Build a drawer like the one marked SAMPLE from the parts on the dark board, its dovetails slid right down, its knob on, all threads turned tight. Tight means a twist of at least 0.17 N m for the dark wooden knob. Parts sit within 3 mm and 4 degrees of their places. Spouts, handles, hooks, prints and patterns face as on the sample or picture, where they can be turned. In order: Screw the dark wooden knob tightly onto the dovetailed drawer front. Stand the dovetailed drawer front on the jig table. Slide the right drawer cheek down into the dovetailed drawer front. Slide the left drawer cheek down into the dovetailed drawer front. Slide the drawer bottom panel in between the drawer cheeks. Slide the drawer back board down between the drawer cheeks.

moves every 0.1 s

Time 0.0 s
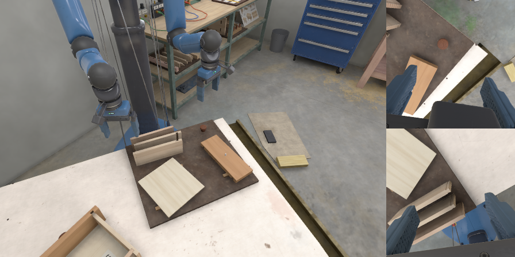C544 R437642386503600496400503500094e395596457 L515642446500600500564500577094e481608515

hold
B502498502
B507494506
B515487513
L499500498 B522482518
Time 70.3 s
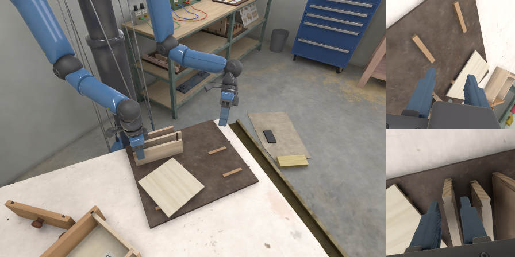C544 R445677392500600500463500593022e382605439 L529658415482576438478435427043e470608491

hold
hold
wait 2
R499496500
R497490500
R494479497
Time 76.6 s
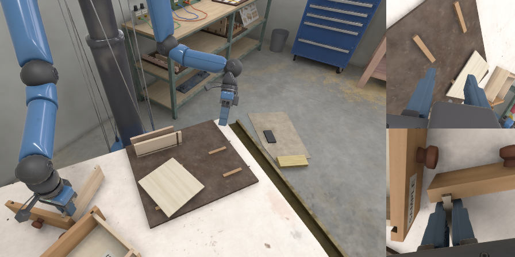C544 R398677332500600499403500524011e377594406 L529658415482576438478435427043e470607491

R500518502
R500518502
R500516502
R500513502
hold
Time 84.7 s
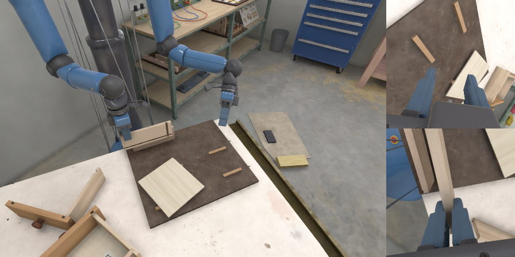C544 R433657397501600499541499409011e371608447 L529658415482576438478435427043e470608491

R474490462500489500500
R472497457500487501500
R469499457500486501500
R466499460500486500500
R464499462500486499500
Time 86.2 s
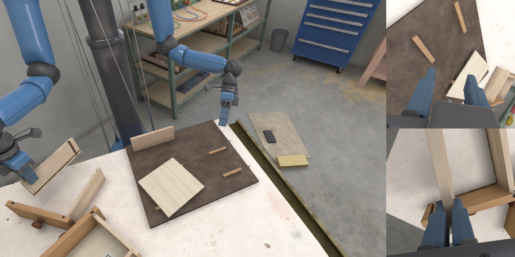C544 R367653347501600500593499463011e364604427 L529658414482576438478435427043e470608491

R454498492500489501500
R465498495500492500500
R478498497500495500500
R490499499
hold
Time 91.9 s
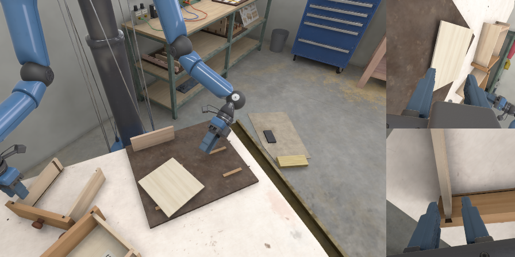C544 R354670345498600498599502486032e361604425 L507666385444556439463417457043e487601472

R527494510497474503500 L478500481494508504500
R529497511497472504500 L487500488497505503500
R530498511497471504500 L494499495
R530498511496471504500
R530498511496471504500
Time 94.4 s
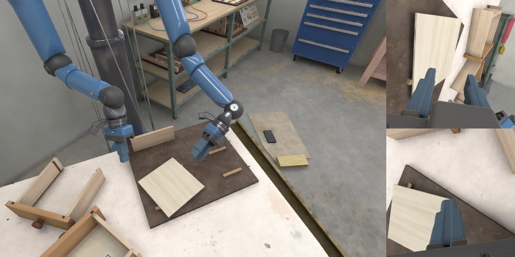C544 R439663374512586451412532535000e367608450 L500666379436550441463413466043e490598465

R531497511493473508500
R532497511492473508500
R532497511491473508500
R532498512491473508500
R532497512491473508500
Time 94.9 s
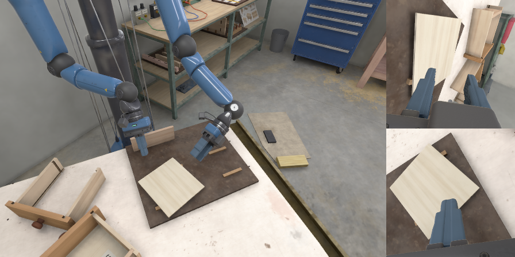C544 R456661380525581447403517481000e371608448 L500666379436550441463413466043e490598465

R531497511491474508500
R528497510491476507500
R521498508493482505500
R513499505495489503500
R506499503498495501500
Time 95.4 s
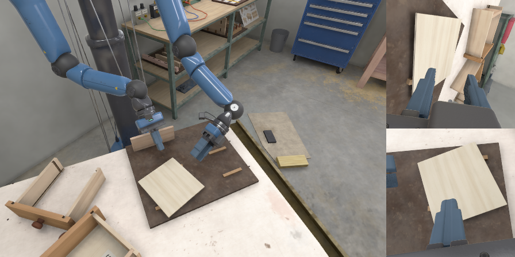C544 R470660385535577447416501445000e375607447 L500666379436550441463413466043e490598465

R502499501500498500500
hold
hold
R499500500
R499505500e500505500 L500504500e499505501
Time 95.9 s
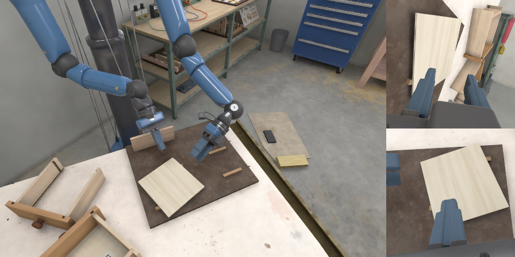C544 R470660385536577447417500444000e375607447 L500666379436550441463413466043e490598465

R500513500e500513500 L500512500e499514501
R500520500e500520500 L500520500e500520500
R500524500e500521500 L500524500e501520498
R500525500e501520500 L500525500e502519497
R500522500e501520500 L500522500e501519499
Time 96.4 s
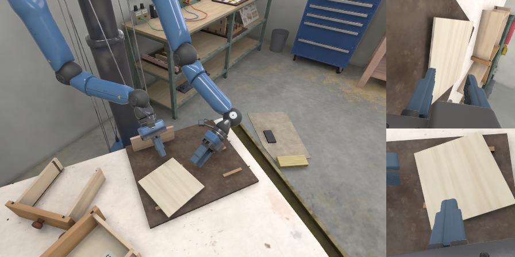C544 R470671385536577447417501444000e376617447 L500677379436550441463413466043e491607465

R500516500e500520500 L500516500e498522502
R500507501e500515500 L500507500e496517504
hold
hold
hold
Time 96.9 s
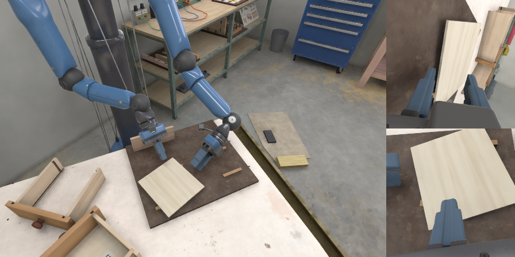C544 R470675385536577447417501444000e375623447 L500681379436550441463413466043e490614466

hold
R500503499
R500508499
R500513500 L499501500
R500518500 L499502500
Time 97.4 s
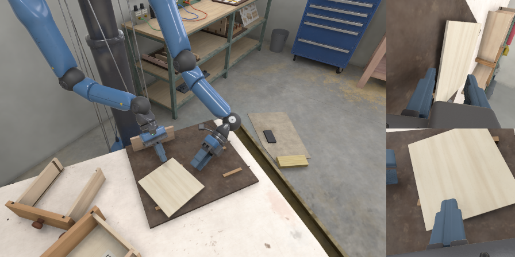C544 R470679385536577447417500444000e376623447 L500681379436550441463413466043e490614466

R500517500499500500500 L498503499
R500514500 L497503498
R500510500 L497504498501500500500
R499507500 L498504498
R499506500 L498503498
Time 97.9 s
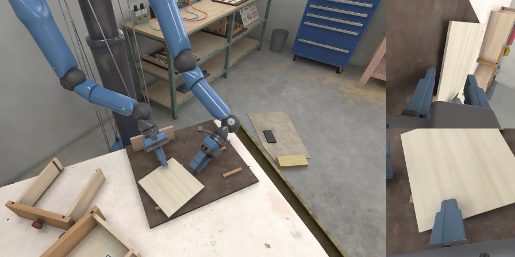C544 R470686385536576446417500444000e377622446 L499683378436550442463414466043e491613464

R499505500
R500504500 L500501500
R500503500
hold
hold
L498500498
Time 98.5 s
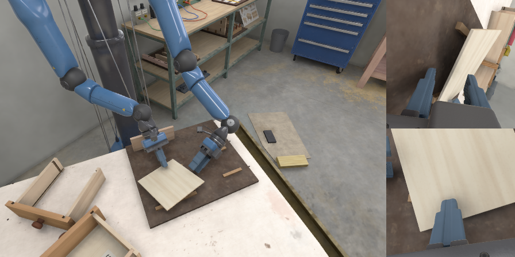C544 R470687385536576446417500444000e377622446 L499684378436550442463414466043e491612463

L496500496
L493500493
L490500490
L489500489
L490500490
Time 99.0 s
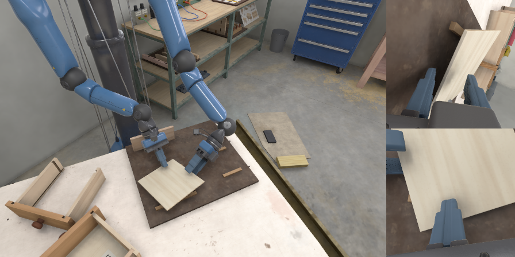C544 R470687385536576446417500444000e377622446 L495684374436550442463414466043e490612461

L492500492
L495500495
R500500500
R500499500
R500498500
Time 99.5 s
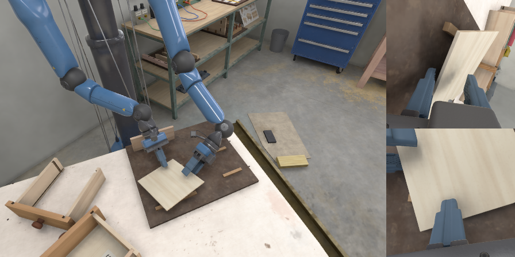C544 R470687385536576447417500444000e377622446 L492684371436550441463414466043e489612460

R500497500
R500494500
R500491500
R500487500
R500484500 L500500500499500500460
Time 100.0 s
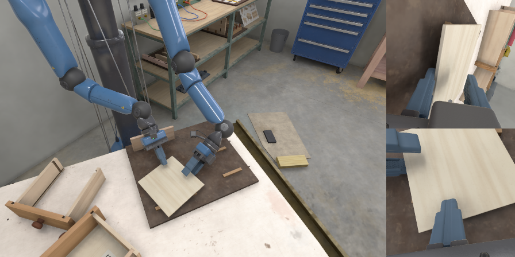C544 R470683385536576447417500444000e376623447 L492684372436550442463414466043e489612460

R500486500 L500500500499500500460
R500491500 L500499500500500500460
R500495500 L500499500
L500500500500500500468
hold
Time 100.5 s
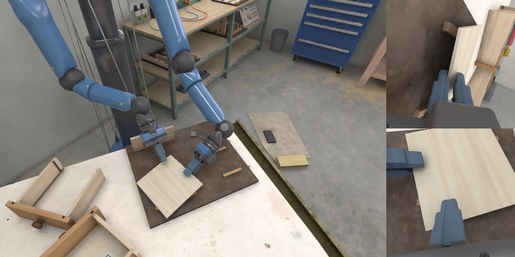C544 R470678385536576447417500444000e376623447 L492684371436550441463413466010e489612460

hold
hold
R499494502 L499498500
R496486505 L499494499500500500500
R491476509501501500500 L498488499499500502500
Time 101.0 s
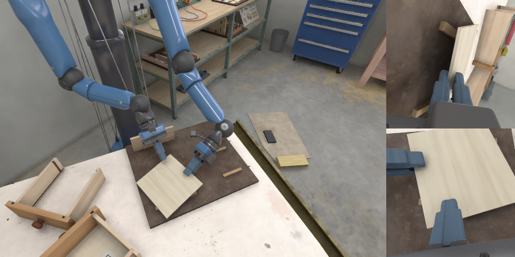C544 R469675386536576447417500444000e374623448 L492682371436548440464412468009e489612461

R485471512502503499500 L497483498498500503500
R475477510504507496500 L496480497498500502500
R464489507507512493500 L496478498498500503500
R456498502510517491500 L496476500498500502500
R452503499511520489500 L496474503499500501500
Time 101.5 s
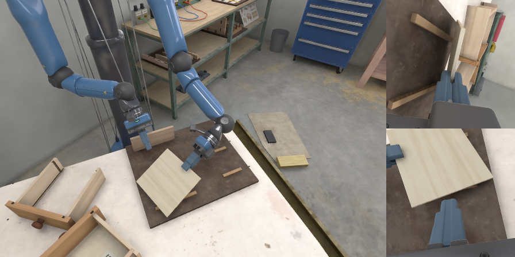C544 R453666390535579449409514460000e360624454 L490671371433541438469409472004e485615466

R450503497512521487500 L496470506
R451502496512522487500 L496469508
R454500495511523486500 L496469509
R457499494510523486500 L496472508
R459497493510523486500 L497479505
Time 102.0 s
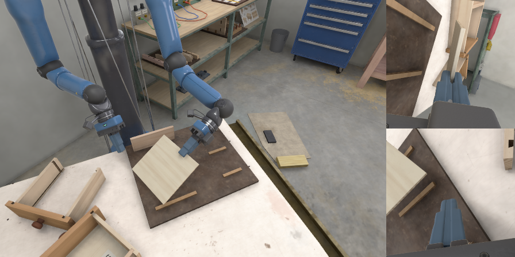C544 R427667388535581452410542506000e345620467 L488655375433542438469409472004e479619474

R463495491510522485500 L498487503
R467494488509522485500 L500494502
R469493486508523485500 L500498501
R474491484508522485500
R479490483507520486500
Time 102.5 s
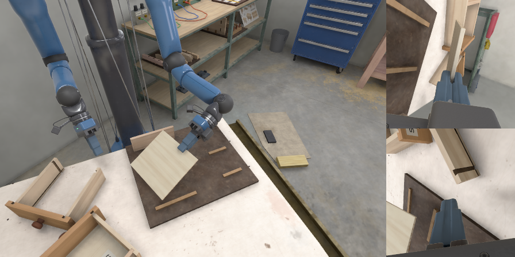C544 R409663381538578451437561549000e348618480 L487651375433541438470409472004e478620475

R485492486505515489500
R491495490503510493500
R496497495501505497500
hold
hold
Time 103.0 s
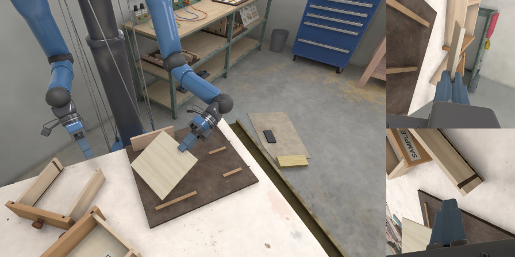C544 R405661377539576449454565561000e352618481 L487651375433541438470409472004e478620475

hold
R500500500 B499498501
B497493504
B493486507
B489478511
B486471515
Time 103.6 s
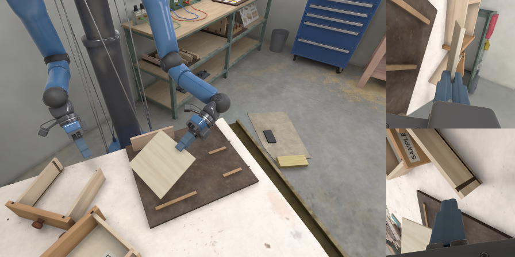C544 R402661377539577449453564560000e346618480 L484652377434541437471409471004e472620477

B483466518
B481461520
B480458522
B480456523
B479456523
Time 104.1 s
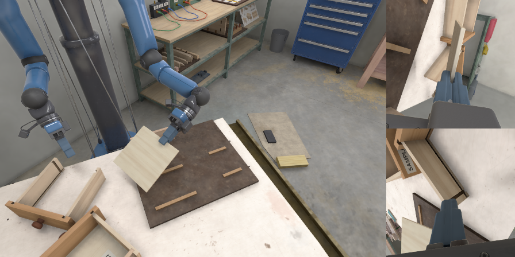C544 R386661377544576453448564556000e323618476 L468651384440541432473409469004e449620482

B479456523
B479457523
B481460521
B483464519
B485469516
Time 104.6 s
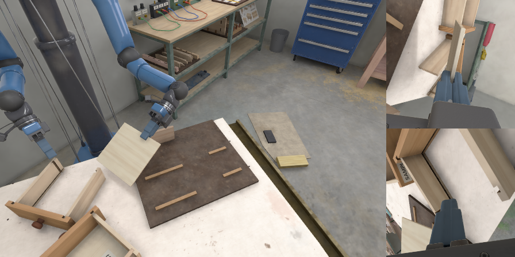C544 R370661376548576456444565552000e299618469 L451651390446541427475409467004e425620486

B488476513
B492483509
B495490506
hold
hold
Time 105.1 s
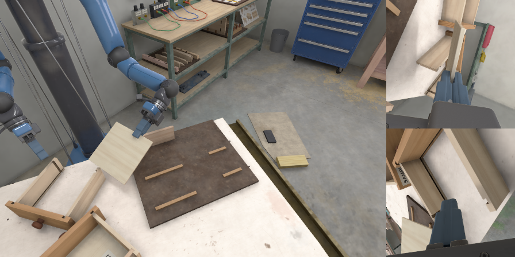C544 R364661375549576458442565550000e290618466 L445651392448541425476409466004e415620487

hold
hold
hold
hold
R500500494 L494495503498501501500
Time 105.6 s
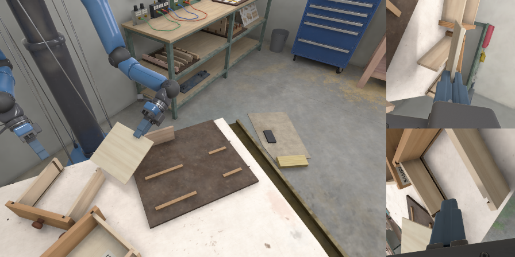C544 R365661375549576458442564550000e291618466 L446651392448541425476409466004e416620487

R503501485 L489490508495501503500
R506503473 L480487515491501505500
R507503463 L471485520487501507500
R508503457 L464490524486499508500
R508504455 L462498525486497508500
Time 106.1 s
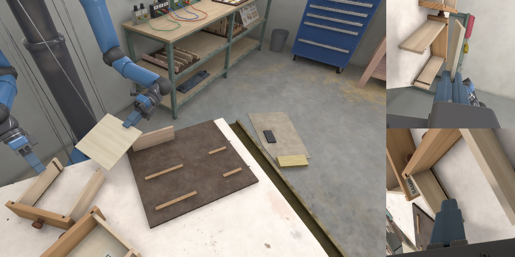C544 R368662359549576458442565550000e301622454 L433646401444522420485403483004e404623498

R508504455 L464508525487495507500
R508503455 L467517524490493506500
R508503457500501500500 L470525522492492505500
R507504460 L473530520494492504500
R505503470 L476534518497491503500
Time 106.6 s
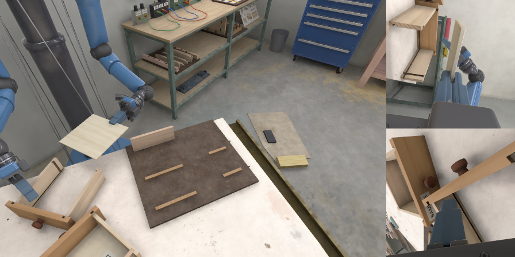C544 R372665335549576458442564550000e312623433 L415656413455501411497400500004e385623512

R504501482 L477536517498491503500
R501500492 L479538516499492502500
R500499498 L481540515500492501500
L483540513501492501500
L485539511502493501500
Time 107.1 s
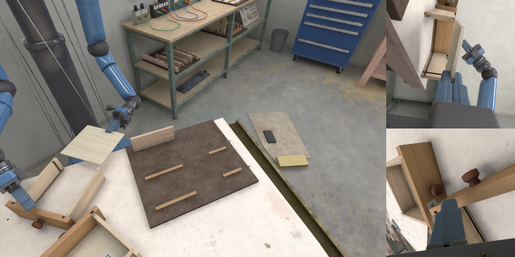C544 R373665330549576458442564550000e313623428 L404677422470499404500400501004e382622518

L490535507501496500500
L495529503501498500500
L498520499501499500500
L499511499
L500504499
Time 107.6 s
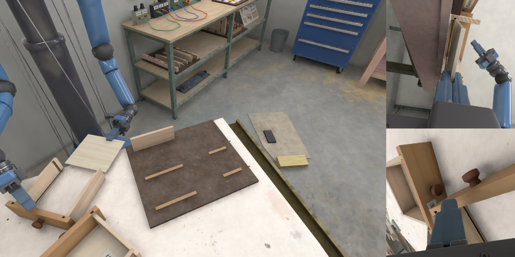C544 R373665330549576458442564550000e313623428 L401691423475501403500400499004e388623512

hold
hold
hold
R500504500 L500500499
R500508500 L500500497499500500500
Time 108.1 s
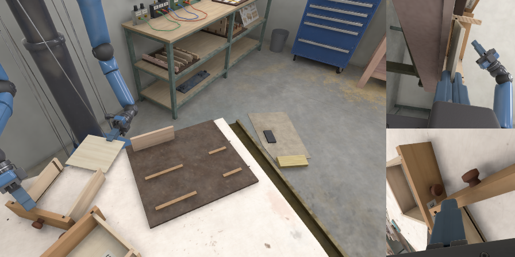C544 R373666330549576458442564550000e313623428 L401692423475501403500400499004e389623512

R501511500 L499500495
R501513500 L499500494
R501511500 L499500493
R501508500 L498499492499499501500
R501505500 L497499492
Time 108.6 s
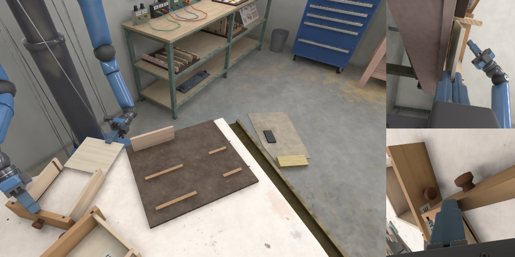C544 R374671330549576457443565550000e314623428 L401692419476499403500400501004e391623510

R500506501 L498500491500500500500
L499500491
L499500493
hold
hold
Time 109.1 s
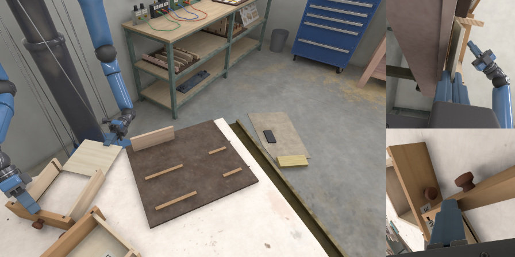C544 R374671330549576457443565550000e314623428 L400692416476500403500400500004e393623508

L500499499
hold
L500500498
L499500494
L497499488
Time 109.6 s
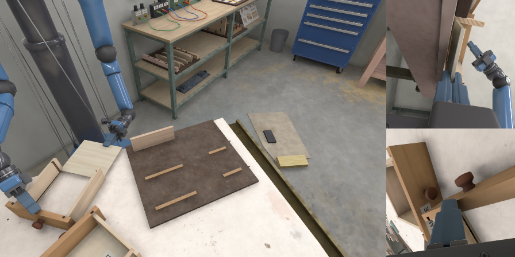C544 R374671330549576457443565550000e314623428 L399692414476500403500400500004e393624507

L497498485
L497499486500500500512
L498499492
hold
hold
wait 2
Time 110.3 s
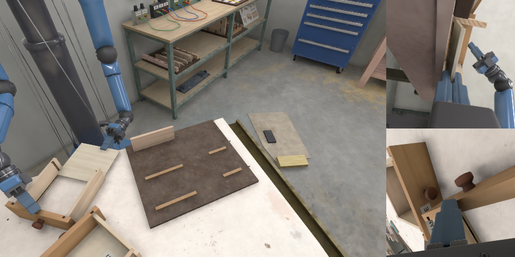C544 R374671330549576457443565550000e314623428 L398692410476500403500400500004e395624505

hold
L500500499
hold
hold
L500500500
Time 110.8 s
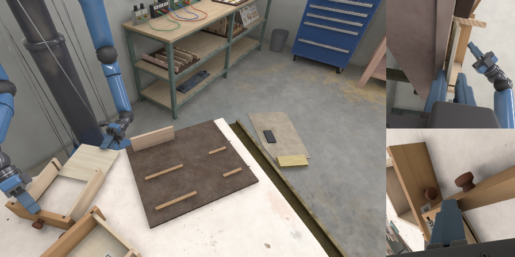C544 R374671330549576457443565550000e314623428 L398692410476500403500400500016e395624505

L501500503
L502500508
L502500513503499499500
L501501515507500498500
L496501512514500497500
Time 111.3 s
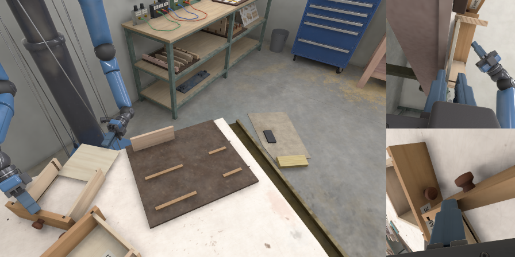C544 R374671330549576457443565550000e314623428 L398692416476508403498400492016e391623512

L492500507520500496484
L491499504522500495500
L493499500520500495500
L494499496518500495500
L495499491515500496500
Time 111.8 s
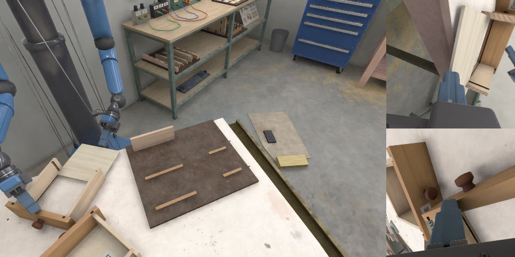C544 R374671330549576457443565550000e314623428 L394691416478545413489411457000e387620529

L496499487513500497500
L496499482512500497500
L495499477512500497500
L494500472510499498500
L493500467507499499500
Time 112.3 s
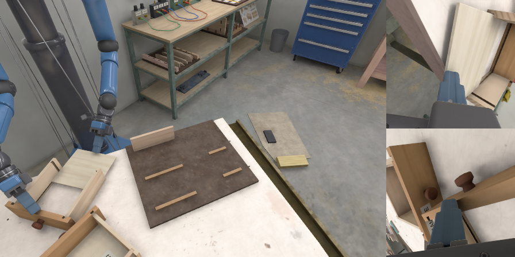C544 R374671330549576457443565550000e314623428 L391690404481562424485422440000e392622523

L491500463
L491501460
L491500461
L490500462
L491500464
